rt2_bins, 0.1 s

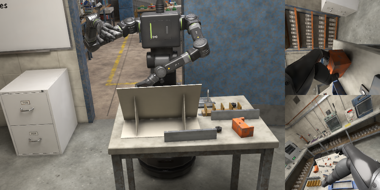R 552 -213 485, 14 91 -38, 99 -15 -1, 96, tips 15 -12 123, 21 106 124, 4 106 125, -13 107 122, -28 104 102. L 487 -133 49, 61 -24 -76, 36 93 0, 34, tips 16 -23 124, 24 -72 126, 6 -72 125, -10 -42 57, -22 -42 51. Base. Camera 2041 114 765, -91 -13 -40, -11 99 -7

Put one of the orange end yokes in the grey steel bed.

0 128 128 128 128 128 128 0 128 128 128 128 128 128 128 128 128 128 128 128 128 128 128 128 128 130 128 128 128 204 128 128 128 128 128 128 128 128 128 128 128 128 128 128 128 128 128 128
